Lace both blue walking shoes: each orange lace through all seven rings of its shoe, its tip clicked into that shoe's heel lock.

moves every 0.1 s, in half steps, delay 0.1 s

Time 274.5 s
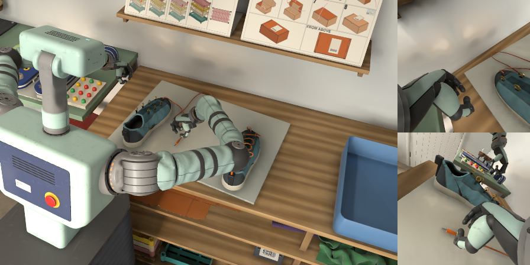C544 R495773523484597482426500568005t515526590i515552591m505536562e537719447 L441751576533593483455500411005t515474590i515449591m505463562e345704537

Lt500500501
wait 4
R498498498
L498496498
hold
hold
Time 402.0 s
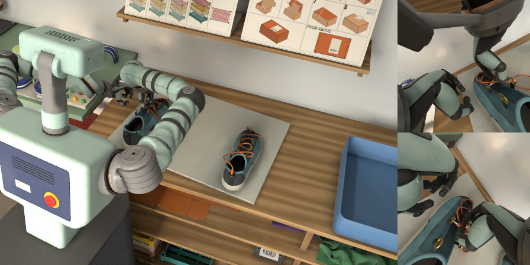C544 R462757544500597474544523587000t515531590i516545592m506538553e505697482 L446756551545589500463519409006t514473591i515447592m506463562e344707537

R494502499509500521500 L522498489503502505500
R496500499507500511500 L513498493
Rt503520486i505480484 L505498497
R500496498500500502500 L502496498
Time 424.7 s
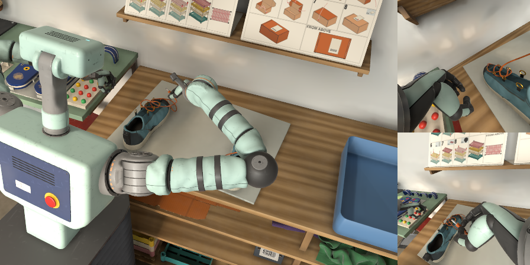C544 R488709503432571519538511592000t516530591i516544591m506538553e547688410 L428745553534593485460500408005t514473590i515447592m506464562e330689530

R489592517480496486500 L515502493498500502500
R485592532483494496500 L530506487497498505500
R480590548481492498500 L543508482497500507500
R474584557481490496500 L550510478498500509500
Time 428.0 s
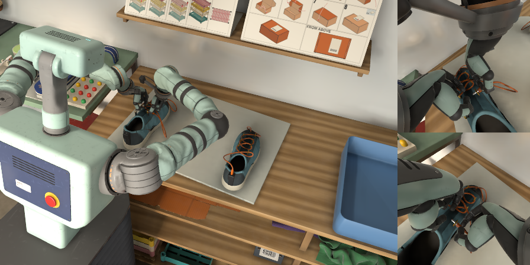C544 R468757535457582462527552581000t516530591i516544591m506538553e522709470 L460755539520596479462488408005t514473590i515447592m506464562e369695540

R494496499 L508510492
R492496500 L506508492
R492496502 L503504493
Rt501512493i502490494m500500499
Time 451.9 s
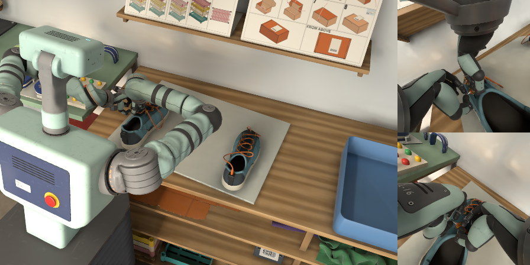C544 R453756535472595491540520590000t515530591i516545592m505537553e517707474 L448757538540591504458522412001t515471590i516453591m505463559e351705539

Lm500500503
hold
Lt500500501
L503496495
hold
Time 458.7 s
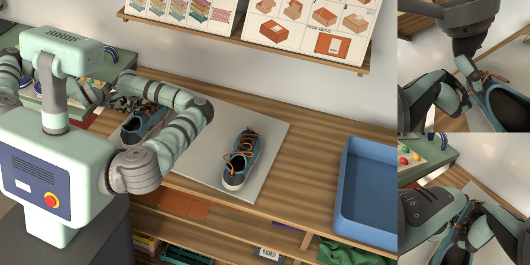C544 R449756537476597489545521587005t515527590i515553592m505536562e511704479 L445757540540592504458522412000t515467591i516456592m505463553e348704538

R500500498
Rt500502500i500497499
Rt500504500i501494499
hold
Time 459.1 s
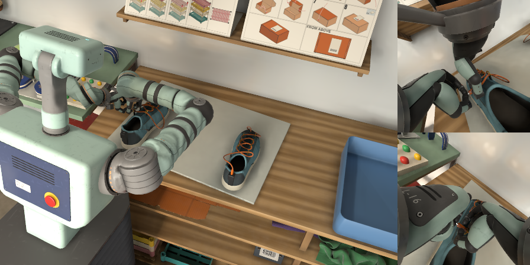C544 R449757537476597489545521587004t515527590i515552592m505536562e510705479 L444757540540591504458522412000t515467591i516456592m505463553e348704538

Rt500499500i501495500
R502496498i500496500
Rt500499500i499500500
Rt500503498i500498498m500500499
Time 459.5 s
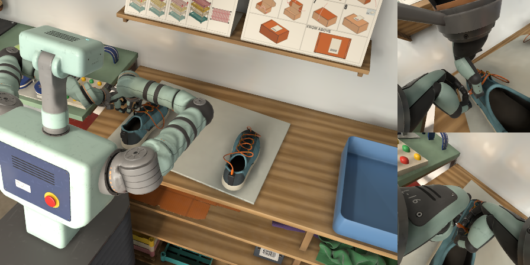C544 R449757537476597489545521587001t515527591i516546592m505537562e510705479 L445757540540592504458522412000t515467591i516456592m505463553e348704538

Rt501507497i501496497m500500497
Rt501508496i501494496
Rt501504498i501497498m500500497 Lt503485490
Rt500503499i500497499m500500497
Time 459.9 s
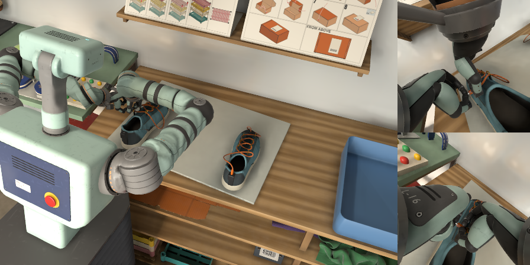C544 R449757537476597489545521587000t515530589i516545590m505537560e510705479 L445757540540592504458522412000t515467591i516456592m505463553e348704538

Rt500504499i501496499
Rm500500497
Rt500505499i501495498 Lt502488493i502511492
Lt501496498i501504498
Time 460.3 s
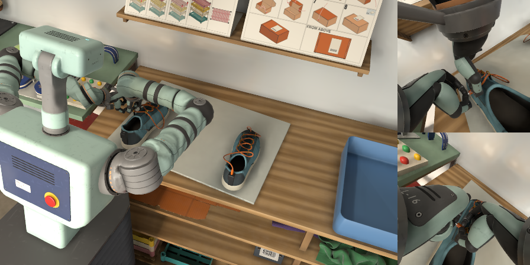C544 R449757537476597489545521587000t515530590i516545591m505537556e510705479 L444757540540592504458522412000t515467591i516456592m505463553e348704538

Rm500500501 Lt500501500i500499500
Rt501506497i501494497 Lt500502500
Lt500502500i500498500
Rt501507497i501493496 Lt500503500i499497500
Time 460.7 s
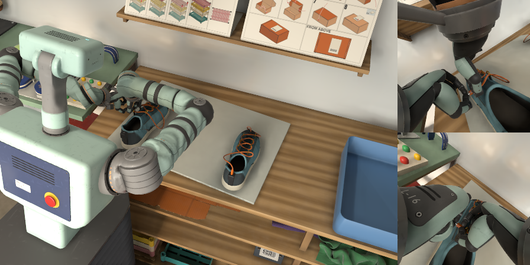C544 R449757537476597489545521587000t515530590i516545592m505537557e510705479 L445757540540591504458522412000t515468591i516456592m505463553e348704538

Lt500506500i499492500m500501504
Rt501508496i502492495 Lt500504500m500500505
Rt501509496i502491494 Lm500500505
Lm500500505
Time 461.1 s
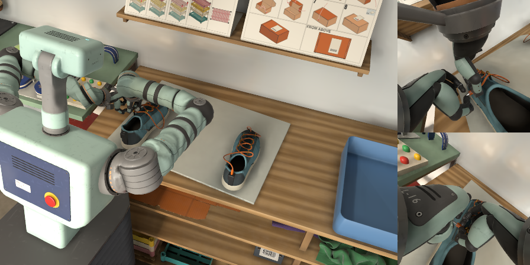C544 R449757537476597489545521587000t515530590i520545592m505537557e510705479 L445757540540591504458522412005t515473591i515449592m505463557e348704538

Rt502510495i498490494m500500499 L500496498m500500504
Rt502511494m500501498 L496492499
Rt502509496i502491495m500500498 L490486500m500500502
R495496497m500500498 L482484502
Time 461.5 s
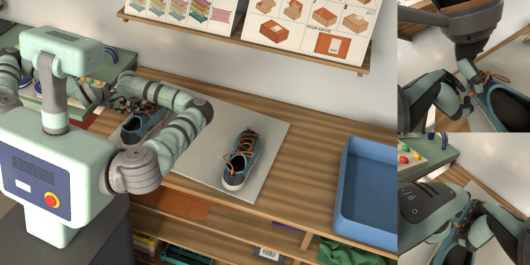C544 R449757538476597489545521587000t515530590i516545592m505537556e510705479 L444756540540591504458522412006t515474591i515447592m505463561e347704538

R492496500m500500498 L474484504
R484498502t501509495 L466484505
R476498501 L461486507
R475496499 L462488504
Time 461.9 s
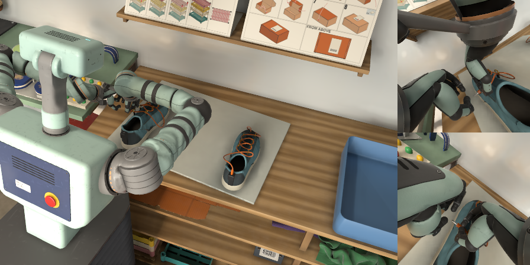C544 R446757538476597489545521587000t515530591i516545592m506537553e509705480 L437753542540591504458523412006t515474591i515447592m505463562e341700536

R481496498 L466490504e466480485
R485496497 L472492502e475480487
R485496497 L474492502
R483496498 L472494502
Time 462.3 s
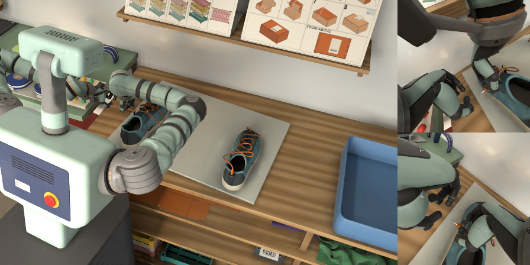C544 R442757538476597489545521587000t515530591i516545592m506537553e505704482 L430752543540591504458523412006t515474591i515447592m505463562e333696532

R481492498502498500500 L468494505
R481476498503494497500 L456494516497504503500
R479458497507488496500 L448492524493508504500
R472438494511480493500 L465492518491510504500
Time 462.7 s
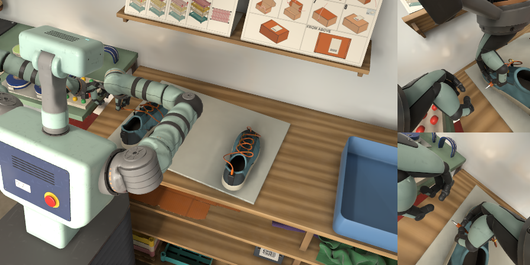C544 R438754538478597490542519589000t515530591i516545592m506537553e502703483 L421751546539592502456520412006t515474591i515447592m505463562e325693527

R468428493514474491500 L491492506491512504500
R472428492516470490500 L510492500491510504500
R477436491518468490500 L518492496491510504500
R483446487520468489500 L521492493491510504500
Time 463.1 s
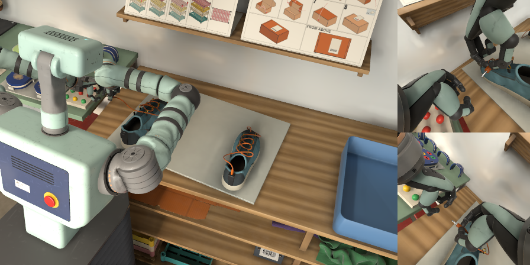C544 R431740538486599498524506597000t515530591i516545592m506537553e500695484 L419750548536593492449513415006t515474591i515447592m505463562e321688524

R484452485519470492500 L517492494491510504500
R489458486519470492500 L508492498491510504500
R491464486521470491500 L499492504493510504500
R492468483521470491500 L495492505493510504500
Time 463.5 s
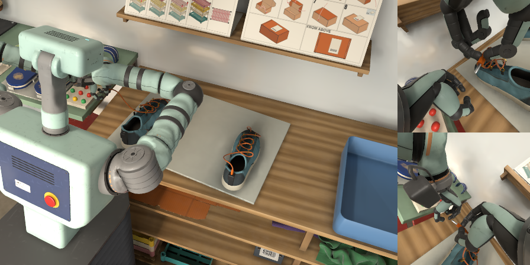C544 R428730536493599511500489599000t515530591i516545592m506537553e502692483 L422749547532593482442505419006t515474591i515447592m505463562e324686526

R495470485521470491500 L495492505491510504500
R496476484520470489500 L495492505491510504500
R498480484520470489500 L497492505491510504500e509484502
R500484482521470491500 L497494503491510504500
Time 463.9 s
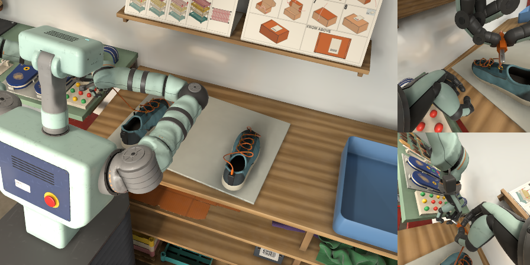C544 R427724533497597525476475594000t515530591i516545592m506537553e506692481 L420748549528592474436498424006t515474591i515447592m505463562e325683526

R504490481523470491500 L497494503493510504500
R506494480523472491500 L496494501493510504500
R506498480523472493500 L498492500491510504500
R508504480523472493500 L499494496491510504500
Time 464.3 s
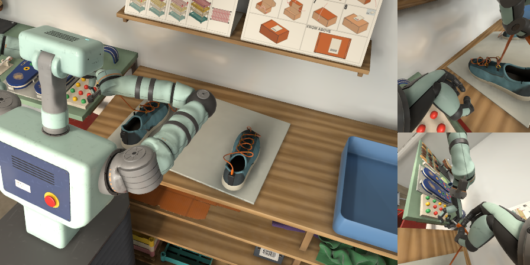C544 R428723530496591541454462580000t515530591i516545592m506537553e512696478 L419747550523591466430491429006t515474591i515447592m505463562e326681526

R510508481525474492500 L502496491493510504500
R512510479525474492500 L506496482495508503500
R512510479524472490500 L511498475495506503500
R512510479524472490500 L514498470496504501500
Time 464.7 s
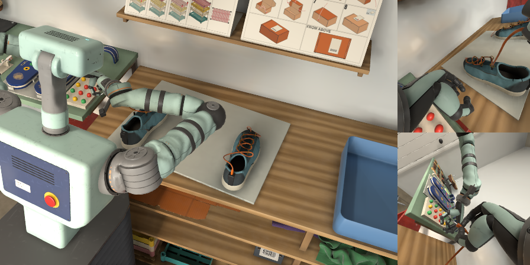C544 R430725527492582556436452561000t515530591i516545592m506537553e519702473 L420747547518589459426485435006t515474591i515447592m505463562e327682527

R512510481523474493500 L513498468496504501500
R512510481523474493500 L514500470
R512510481525472492500 L512500473498502500500
R512510481525472492500 L512498473
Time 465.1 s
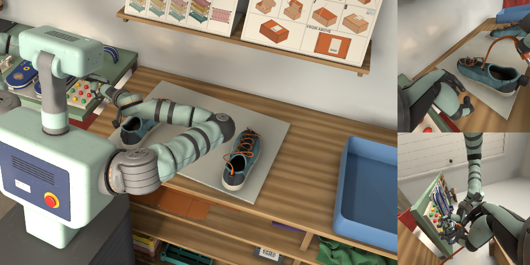C544 R432727523485571568423448536000t515530591i516545592m506537553e527707465 L423748541516589456424483437006t515474591i515447592m505463562e329682528

R512512481525474492500 L513498475e516492507
R512510481524474490500 L511500477
R512510481524472490500 L510500479
R511510483523472493500 L507500484
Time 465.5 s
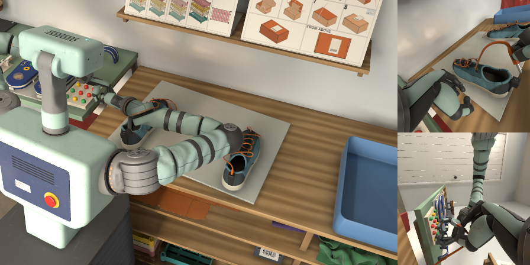C544 R434729520474558577414450509000t515530591i516545592m506537553e533710458 L425748536516588456424483437006t515474591i515447592m505463562e331680529

R511510483523474493500 L505498487
R511510483525474492500 L506498488
R513510483525472492500 L504498489
R513510483524472490500
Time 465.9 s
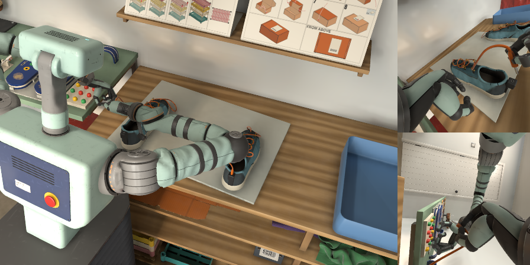C544 R436732516461546580412456482000t515530591i516545592m506537553e536713451 L426748534516588456424483437006t515474591i515447592m505463562e332680529

R513510483524472490500 L501498496
R511510483525472492500
R511512485524474490500t501509496i502491493m500501499
R511518485524476488500
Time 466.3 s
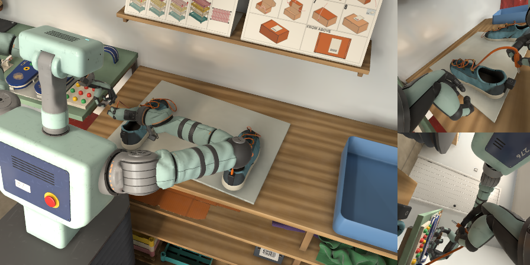C544 R439735513447533578416468457000t515530591i516545592m506537553e538714447 L426748533516588456424483437006t515474591i515447592m505463562e332680530

R511524485526476486500 L500496498
R513532487527480484500
R514538489525482482500
R510538490519486485500
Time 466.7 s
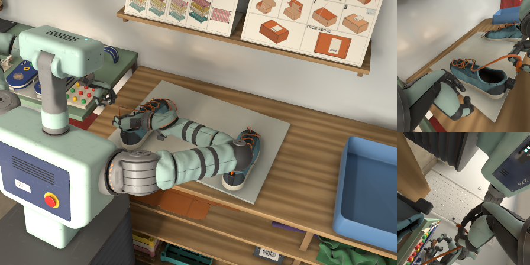C544 R441741510438525575422489439000t515530591i516545592m505538552e539715445 L426748533516588456424483437006t515474591i515447592m505463562e332680530

R507534494516490488500t501510495i502490493
R503526495
R502518498
R500508498
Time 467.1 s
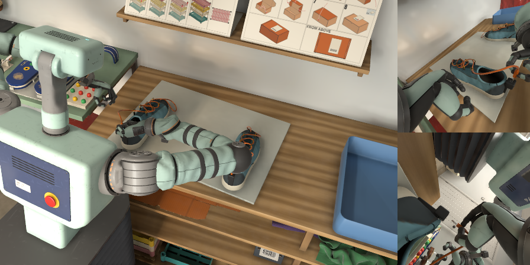C544 R442748509435522573425500433000t515530591i516545592m506538552e539717445 L426748533516588456424483437006t515474591i515447592m505463562e332680530

R500500498
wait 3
R500498498502500500500
hold
hold
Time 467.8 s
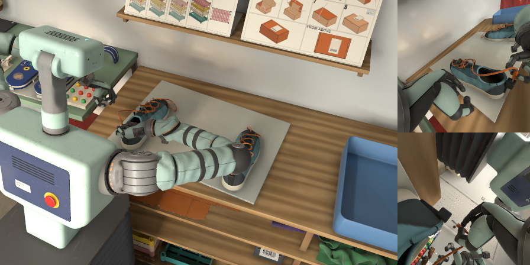C544 R442749509435522573425500433000t515530591i516545592m506538552e538718445 L426748533516588456424483437006t515474591i515447592m505463562e332680530

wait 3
R502498498503500497500
R504500499505500497500t501508496i502492494
R504502499t501507497i502493495
R503504497502500500500
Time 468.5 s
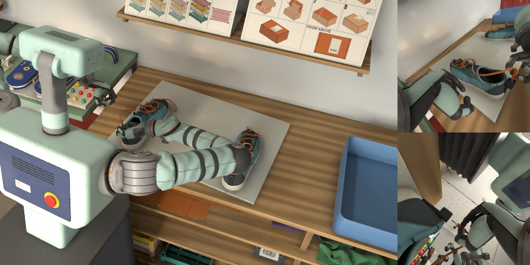C544 R443750509435522573425503433000t515530591i516545592m506538552e538718445 L426748533516588456424483437006t515474591i515447592m505463562e332680530

R503504495i501492495
R503502495
R502502498
hold
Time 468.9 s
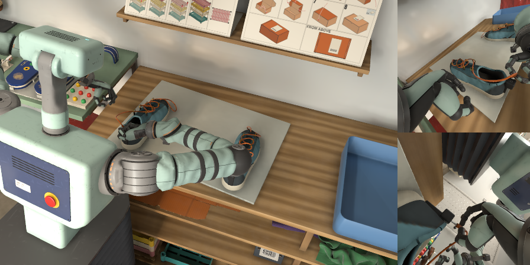C544 R444751509436521573425503434000t514530591i519544591m506538552e539719444 L426748533516588456424483437006t515474591i515447592m505463562e332680530

R498500498t503509496
R500500498t503510494i500490493
R500500498t504512493i501489492
Rt504514492i501488491
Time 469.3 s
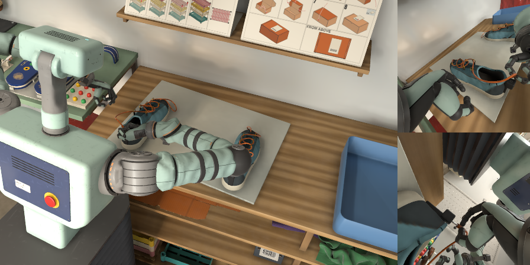C544 R444751509435521573425503433000t514530591i518544592m506538552e539719444 L426748533516588456424483437006t515474591i515447592m505463562e332680530

Rt505515491i503487490
Rt505517490i503486489
hold
hold
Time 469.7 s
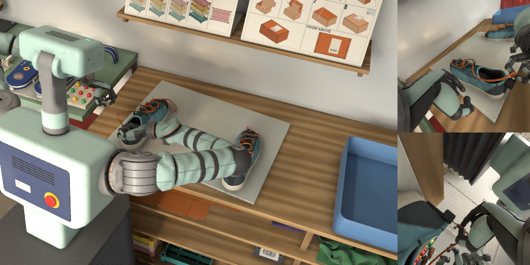C544 R444752509436521573425503433000t513530591i516545592m506538552e539719444 L427748533516588456424483437006t515474591i515447592m505463562e332680530

hold
R500496498
R500492498
R497490497
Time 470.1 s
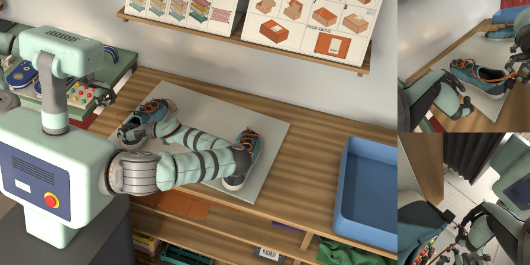C544 R444751509436521573425503433000t514530591i516545592m506538552e539719444 L426748533516588456424483437006t515474591i515447592m505463562e332680530

R495492497t503512493i502489492
Rt503508496i501493495
R498494498
Ri501493496
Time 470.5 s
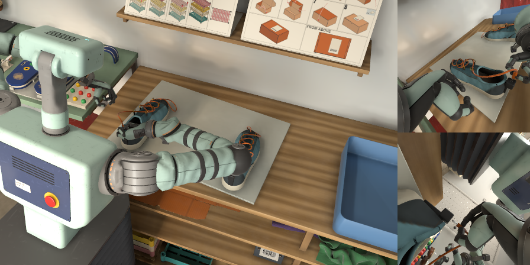C544 R443750509436521573425503433000t515530591i516544592m506538552e539719444 L426748533516588456424483437006t515474591i515447592m505463562e332680530

Rt501508496
hold
hold
R500498498504500499500
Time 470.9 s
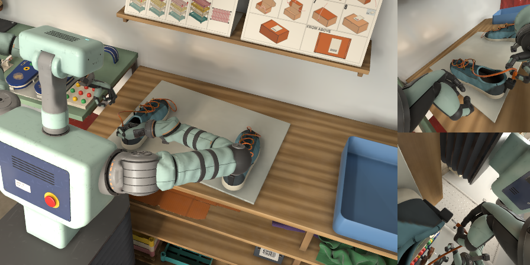C544 R443750509435521573425503433000t517530591i516544591m506538552e539718444 L426748533516588456424483437006t515474591i515447592m505463562e332680530

R502500498505500497500
hold
R500498498502500500500
R500496498502500500500
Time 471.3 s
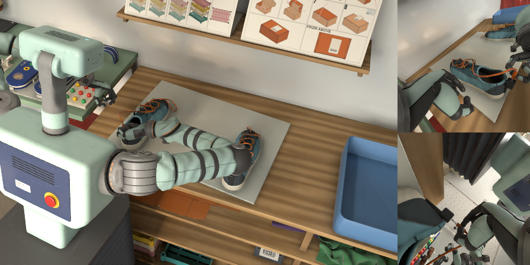C544 R443750509436521574425506434000t517530591i516544591m506538552e539718444 L426748533516588456424483437006t515474591i515447592m505463562e332680530

hold
hold
hold
R500500498
R500502498
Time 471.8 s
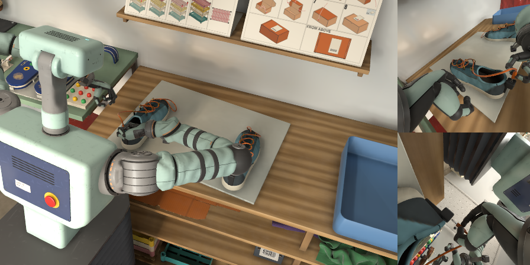C544 R443750509436520574425506434000t517530591i516544591m506538552e539718444 L426748533516588456424483437006t515474591i515447592m505463562e332680530

R500502498
R500502498
hold
hold
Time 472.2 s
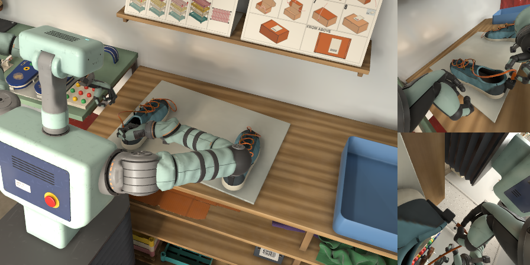C544 R443751509436520574425506434000t516530591i516544591m506538552e539719444 L426748533516588456424483437006t515474591i515447592m505463562e332680530

hold
R500498498
hold
Rt499508496
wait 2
